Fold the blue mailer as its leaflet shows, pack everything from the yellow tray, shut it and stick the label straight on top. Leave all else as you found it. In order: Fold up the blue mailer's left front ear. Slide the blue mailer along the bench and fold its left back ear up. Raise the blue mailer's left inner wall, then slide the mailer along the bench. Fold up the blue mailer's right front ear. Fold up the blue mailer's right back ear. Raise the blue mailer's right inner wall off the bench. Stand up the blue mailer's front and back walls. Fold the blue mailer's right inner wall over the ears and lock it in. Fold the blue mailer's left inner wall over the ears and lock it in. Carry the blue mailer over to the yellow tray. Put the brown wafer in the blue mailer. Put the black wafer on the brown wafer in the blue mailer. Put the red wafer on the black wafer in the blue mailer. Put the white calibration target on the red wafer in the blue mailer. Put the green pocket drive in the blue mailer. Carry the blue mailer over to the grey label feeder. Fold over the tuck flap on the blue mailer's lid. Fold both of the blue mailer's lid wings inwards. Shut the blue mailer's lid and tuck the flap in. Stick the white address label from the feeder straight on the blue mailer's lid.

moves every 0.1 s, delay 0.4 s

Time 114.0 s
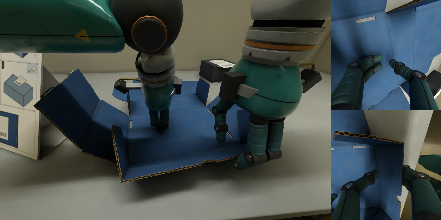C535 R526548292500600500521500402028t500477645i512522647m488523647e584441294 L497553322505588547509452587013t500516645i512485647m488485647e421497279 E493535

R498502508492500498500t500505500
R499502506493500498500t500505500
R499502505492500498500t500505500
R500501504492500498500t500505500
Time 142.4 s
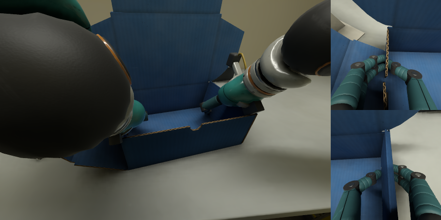C535 R533552326487578561597498523014t500484644i512516647m488516647e613498276 L475551311485568571598500521000t500507644i512493645m488493647e441453286 E493535

hold
R499498501
hold
Rm500481491 L499513499
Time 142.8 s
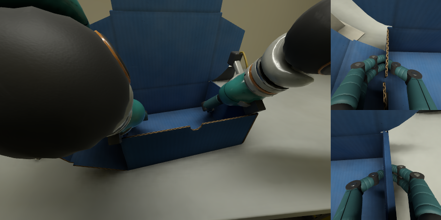C535 R533551326488578562598498522007t500489642i512513647m488513646e613498276 L475551311485568571598500521000t500507644i512493645m488493647e441452286 E493535

hold
hold
hold
R500499501503497503500t500510495i500485493m500485493
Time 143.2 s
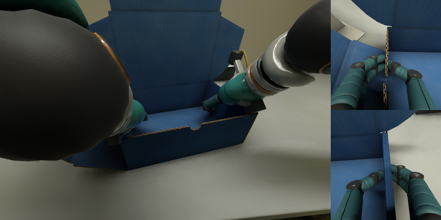C535 R533551326488577562598498522007t500489643i512513647m488513647e613498276 L475551311485568571598500521000t500507644i512493645m488493647e441452286 E493535

R500498501503498502500t500506497i500488495m500488495
R500500501t500504498i500490496m500490496
R500505501t500503499i500491497m500491497
R500508501t500502499i500493497m500492497
R499508501t500502499m500494497
R500509501t500501500i500494498
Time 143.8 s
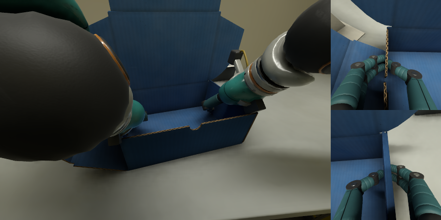C535 R533551326489577563598497521008t500488643i512513647m488513647e613498276 L475551311485568571598500521000t500507644i512493645m488493647e441452286 E493535

R500510501m500494498
Ri500494498
Rt500501500m500494498
hold
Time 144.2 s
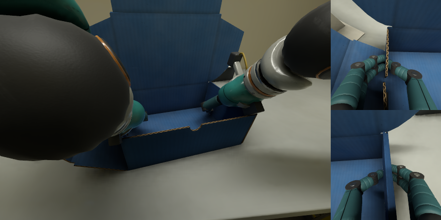C535 R533552326488577563598497522009t500487643i512514647m488514646e613499276 L475551311485568571598500521000t500507644i512493645m488493647e441453286 E493535

Rm500495498 L499512499
Rt500500499
L499511499
hold
R500511501t500501500i500495498
R500513501m500495499
R500515501t500500501
R500517501
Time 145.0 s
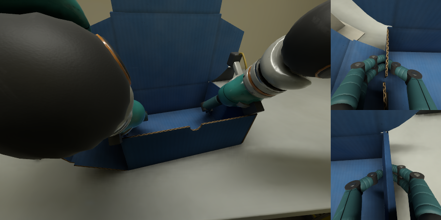C535 R533552326488577563598497522011t500486643i512514647m488514646e613499276 L475551311485568571598500521000t500507644i512493645m488493647e441453286 E493535

hold
hold
R501516501 L499512499
hold
hold
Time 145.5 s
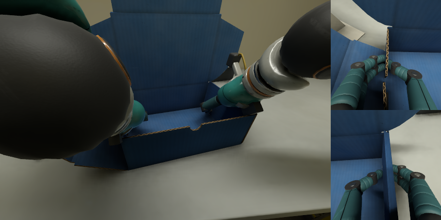C535 R533552327488577563598497522013t500485644i512515647m488515647e613499276 L475551311485568571598500521000t500507644i512493645m488493647e441453286 E493535

R501516501m500495498
R501517501
R501518501
R501519501i500494499 L499511499
hold
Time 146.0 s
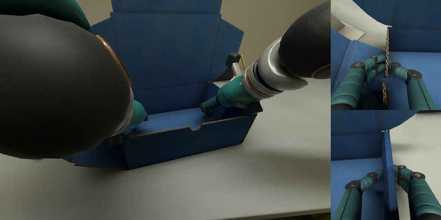C535 R533552327489577562598497522013t500485644i512515647m488515647e613499276 L475551311485568571598500521000t500507644i512493645m488493647e441453286 E493535

hold
hold
hold
hold
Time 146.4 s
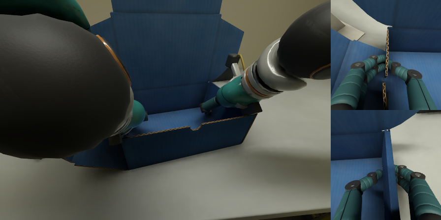C535 R533553327489577562598497522014t500485644i512516647m488516647e612499276 L475551311485568571598500521000t500507644i512493645m488493647e441453286 E493535

hold
hold
R502516501
R502512501t500506497i500489496m500489497e507502492
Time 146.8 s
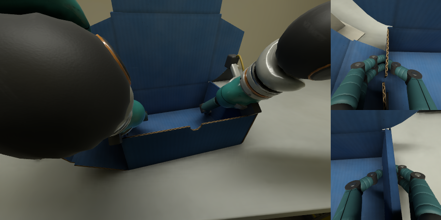C535 R533553326489578562598496522014t500485644i512516647m488516647e612499276 L475551311485568571598500521000t500507644i512493645m488493647e441453286 E493535

R502508501t500514493i500482493m500483494
R502504501t500519490i500478490m500479491 L499512499
R501501501t500515492
R501499501t500511495i500478490m500479491
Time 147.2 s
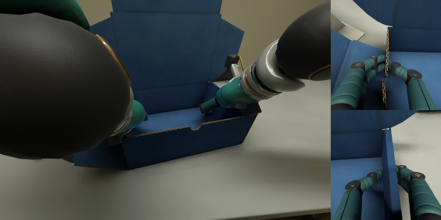C535 R533553326489578562598496522014t500485644i512516647m488516647e612499276 L475551311485568571598500521000t500507644i512493645m488493647e441453286 E493535

R501496501
hold
R500498501t500512494
hold
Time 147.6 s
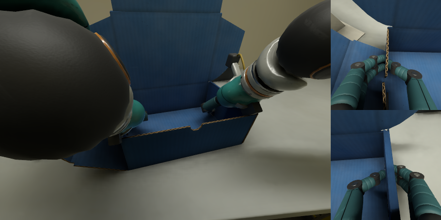C535 R533552326490578562598496520004t500493641i512514647m488514647e612498277 L475551311485568571598500521000t500507644i512493645m488493647e441452286 E493535

hold
L500513499
Rm500479490
hold
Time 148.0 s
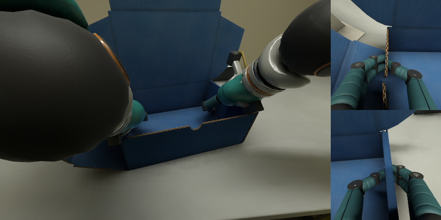C535 R533551326490577563598496520003t500492642i512513647m488513647e612498277 L475551311485568571598500521000t500507644i512493645m488493647e441452286 E493535

L499513499
Rt500510495i500481491m500481491
R500496500502495505500t500507496i500483492m500483492
R501494500502494507500t500506497i500485493m500484493
Rt500505498i500486494m500486494
R500501501t500505498i500488495m500488495
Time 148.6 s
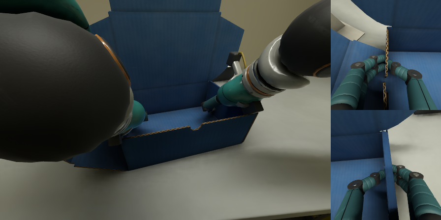C535 R533551326490577563598496520003t500492642i512513647m488513647e612498276 L475551311485568571598500521000t500507644i512493645m488493647e441453286 E493535

R499505501i500490496m500489495
R499507500t500505497i500491496m500490495
R498507500m500490496
R498507500t500505498m500491496 L499512499
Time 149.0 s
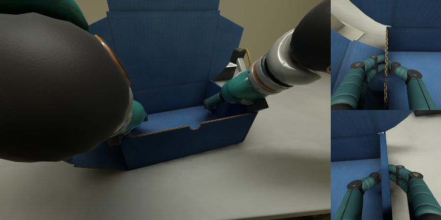C535 R534550326486577563597499523004t500490643i512511646m488512647e615496275 L475551311485568571598500521000t500507644i512493645m488493647e441453286 E493535

R498509500501499501500
R498510500t500504498i500491497
hold
Ri500491496
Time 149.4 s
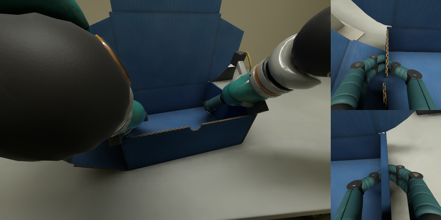C535 R534551326484576563597501525005t500490643i512512647m488512646e615497274 L475551311485568571598500521000t500507644i512493645m488493647e441453286 E493535

hold
hold
R498511500i500491497m500492497 L498511499
R497513500t500503499
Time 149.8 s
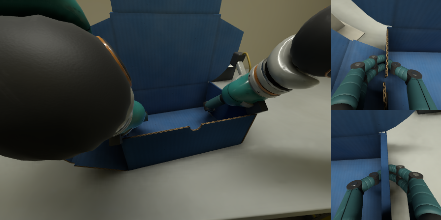C535 R534552327483577562597501525005t500490643i512512647m488512646e615497274 L475551311485568571598500521000t500507644i512493645m488493647e441453286 E493535

R497515500i500492497
R497517500t500502499
hold
hold
R497517500m500492497
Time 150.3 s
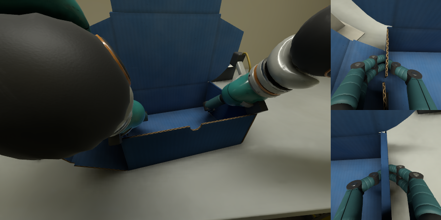C535 R534552327483577562597501525005t500490643i512512646m488512646e615497274 L475551311485568571598500521000t500507644i512493645m488493647e441453286 E493535

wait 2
R498513500
R499509500503500501500t500501500i500492498m500493498
R499505500503501500500
R500502500503501500500
R499501501503502499500i500493497
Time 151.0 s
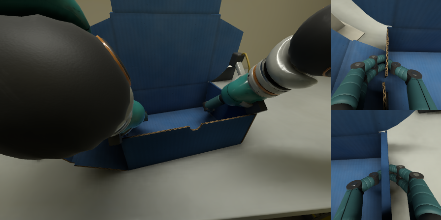C535 R533552327483577561597501525005t500490643i512512646m488512646e615497275 L475551311485568571598500521000t500507644i512493645m488493647e441453286 E493535

R499500501503503498500
R498500500503502498500t500505499i500493498m500494498
R498502500t500505498i500494498 L499511499
R499506500t500506498
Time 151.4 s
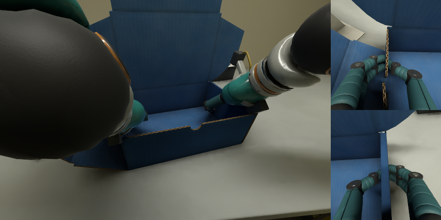C535 R534551326484577562597500524006t500489643i512511647m488512647e615496274 L475551311485568571598500521000t500507644i512493645m488493647e441452286 E493535

R499509500m500494498 L499512499
R499511500i500493498 L499513499
R499514500
R499516500
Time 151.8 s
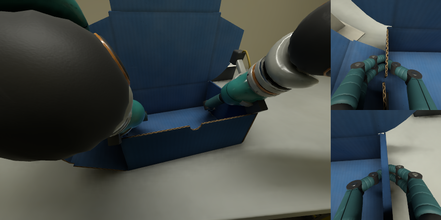C535 R534551326488576564597497522005t500488644i512510647m488511647e614497275 L475551311484568571598500521000t500507644i512493645m488493647e441452286 E493535

R500517500t500504498i500492497m500493497
hold
hold
hold
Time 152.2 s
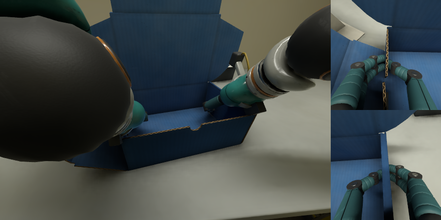C535 R534552327487576564597497522005t500489644i512510647m488511647e614498275 L475551311485568571598500521000t500507644i512493645m488493647e441453286 E493535

R499517500t500504499i500493497m500493498
Rt500503499m500494498 L499511499
R499518500t500502500i500494498
R499519500m500495498
hold
R499519501t500501499i500495498
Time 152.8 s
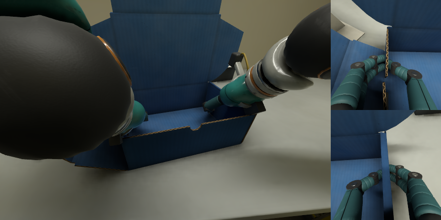C535 R534552327488577563597497522005t500488644i512510646m488511646e614498275 L475551311485568571598500521000t500507644i512493645m488493647e441453286 E493535

hold
Rt500501500m500495499
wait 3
R499514501t500502499i500494498
R499509501m500494498
R499505501504502500500t500503499
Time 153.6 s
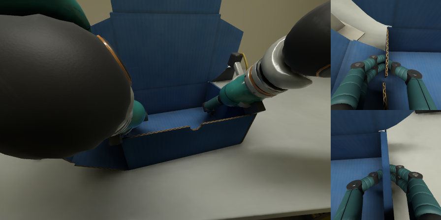C535 R534552327488578562597497523006t500488644i512511647m488511647e613498276 L475551311484568571598500522000t500507644i512493645m488493647e441453286 E493535

R499502501504502499500i500493498
R499501501i500494498
R498500501
R498501501503501500500
hold
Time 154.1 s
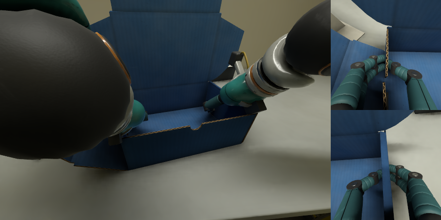C535 R534551326489577562598497521006t500488644i512510647m488511647e613498275 L475551311485568571598500521000t500507644i512493645m488493647e441453286 E493535

R499506500 L499512499
R499509500 L499513499
R499511500 L499514499
R499514500
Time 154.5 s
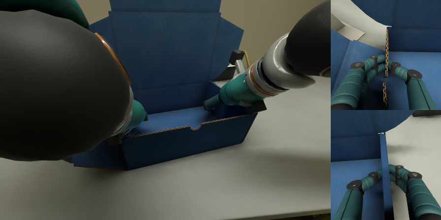C535 R534551326489576564598496521006t500487645i512510647m488510647e613498275 L475551311484568571598500521000t500507644i512493645m488493647e441453286 E493535

R500516500
R500518500
R500519500
R500519500
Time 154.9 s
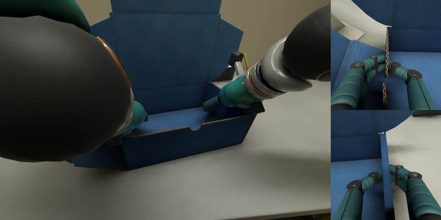C535 R534551327489576565598496521005t500488644i512510647m488510647e613499275 L475551311484568572598500522000t500507644i512493645m488493647e441453286 E493535

L499513499
L499512499
hold
L499511499
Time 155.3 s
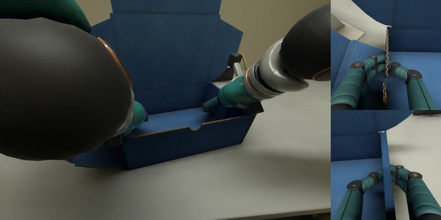C535 R534552327490577564598496521005t500488644i512510647m488511647e613499276 L475552311485568571598500522000t500507644i512493645m488493647e441453286 E493535

hold
R501517501503500501500
hold
Rt500501499
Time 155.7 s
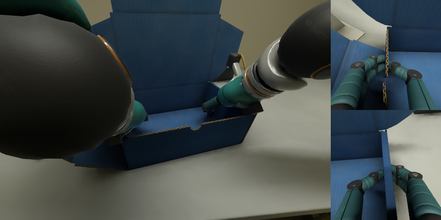C535 R534552327491577563598495520005t500489644i512511647m488511647e612499276 L475551311485568571598500522000t500507644i512493645m488493647e441453286 E493535

R502516501m500494498
R502517501i500494498
R503518501502498503500
R503518501t500500501m500494498
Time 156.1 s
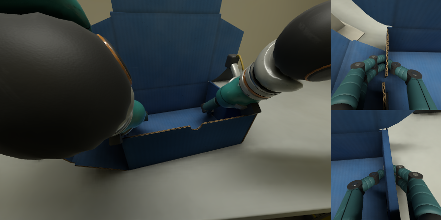C535 R534553327493577563598494519005t500489644i512512647m488512647e611500277 L475551311485568571598500521000t500507644i512493645m488493647e441453286 E493535

L499512499
Rm500494498
hold
hold
R503514501502497504500i500497499m500497499
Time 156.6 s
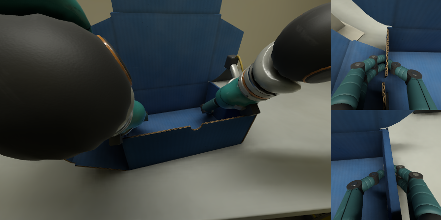C535 R534553327493577563598493519006t500489644i512512647m488512647e611500277 L475551311485568571598500521000t500507644i512493645m488493647e441453286 E493535

R503510500i500499500m500499500
R502506500t500498500i500501500m500501500 L499512500
R502502501t500497500i500502500m500502500
R502499501t500495500i500503499m500503499e507495495
R501497501t500491500i500508499m500507499e506494497
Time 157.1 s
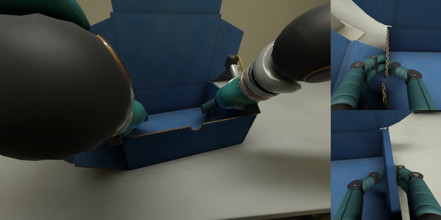C535 R533553327493577563598494519008t500488645i512513647m488513647e611500277 L475551311485568571598500521000t500507644i512493645m488493647e441453286 E493535

R500496500502499501500t500488500i500509499m500509499
R499497500501501500500t500489500i500507500m500507500
R498498500501502498500t500492500i500503500
R497500500501502497500m500501500
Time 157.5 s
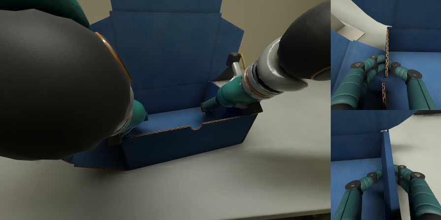C535 R533551326491576564598495520016t500483645i512516647m488516647e612499276 L475551311485568571598500521000t500507644i512493645m488493647e441453286 E493535

R498501500500502497500
R499502500500502498500t500501500 L499513499
hold
Rt500503500
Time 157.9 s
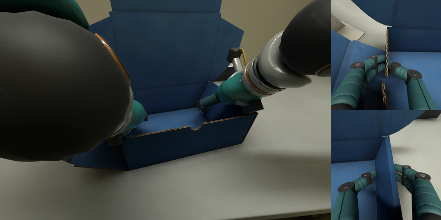C535 R533549326493575566598493518036t500470645i512524647m488524647e611499277 L475551311485568571598500521000t500507644i512493645m488493647e441453286 E493535

Rt500503500
Rt500504500
hold
Rt500503500
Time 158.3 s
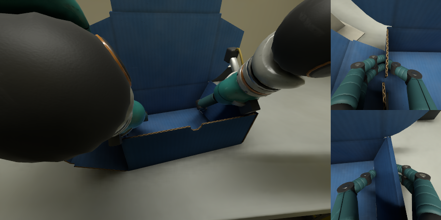C535 R532549326496575567598491516037t500470645i512524647m488524647e609500279 L475551311485568571598500521000t500507644i512493645m488493647e441453286 E493535

R500503501t500503500
hold
hold
R500502500t500502500
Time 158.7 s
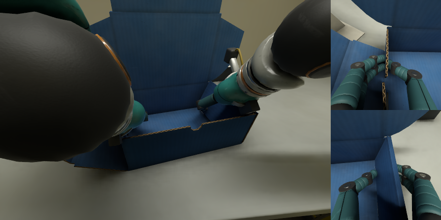C535 R532549326496575566598491516034t500473645i512524647m488524647e609500279 L475551311485568571598500521000t500507644i512493645m488493647e441453286 E493535

hold
hold
R502501502499499502500t500501500i500492500m500492500
R503500502499497503500t500499500i500488500m500488500
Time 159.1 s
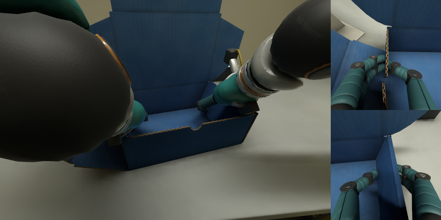C535 R532550326496575566598491516032t500475646i512524647m488524647e609500279 L475551311485568571598500521000t500507644i512493645m488493647e441453286 E493535

R504500502499497503500t500501500i500495500m500495500 L499512500
R503501501499497503500t500508498i500500499m500500499
R502501501499498502500t500516495i500496497m500497497
R502501501499499501500t500516494i500494496m500495496 L498512499
Rt500514495i500493497m500493497
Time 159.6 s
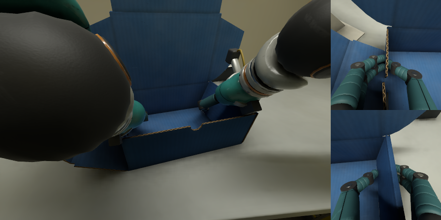C535 R533550326493575566598493519026t500475646i512518647m488518647e611499277 L475551311485568571598500521000t500507644i512493645m488493647e441453286 E493535

Rt500509496i500494498
R500502501t500510497i500491498m500491498
Rt500510497m500491498
R500502500t500511496i500491497m500491497
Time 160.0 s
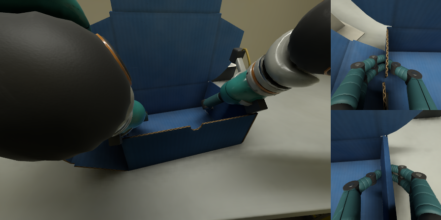C535 R534549326488575565598497522011t500485643i512514644m488514644e613497276 L475551311485568571598500521000t500507644i512493645m488493647e441453286 E493535

R500503500t500512495i500489496m500490497
Rt500513494i500488496m500489496
Rt500514493i500487495m500488495
Rt500516492i500486494m500486494
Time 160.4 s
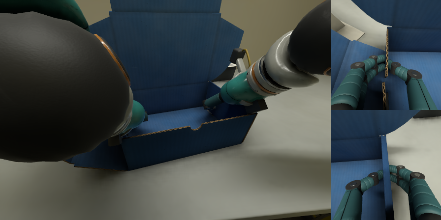C535 R534550326488576564598497522004t500489642i512511644m488511644e613497275 L475551311485568571598500521000t500507644i512493645m488493647e441453286 E493535

R499503501
Rt500517492i500486494
R499506501
R499508501
R500511501
R500514501
R500516501
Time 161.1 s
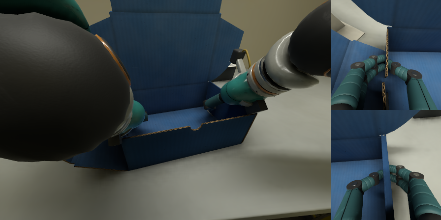C535 R534550326488575565598497522003t500490643i512510644m488511644e614498275 L475551311485568571598500521000t500507644i512493645m488493647e441453286 E493535

R500518500
R500518500
R500518501
hold
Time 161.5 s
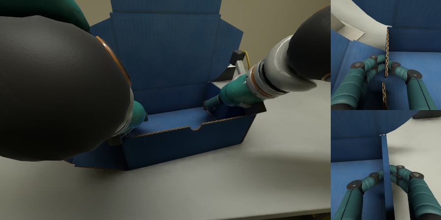C535 R534551327488574566598497522003t500490642i512510644m488511644e614498275 L475551311485568571598500521000t500507644i512493645m488493647e441453286 E493535

L499511500
hold
hold
R501518500t500511495i500489496m500490497
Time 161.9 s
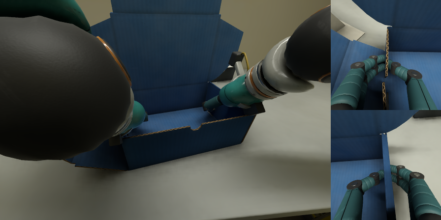C535 R534551327488575565598496522003t500491642i512511645m488511644e613499276 L475551311485568571598500521000t500507644i512493645m488493647e441453287 E493535

R501520500t500507498i500492498m500493499
R501521501t500504499i500494499m500495499
R501521501500500500500t500502500i500495499m500496499
R502520501t500501500i500496499m500496499
R503519502t500499500m500496499
R503517502t500498501i500496499m500496499
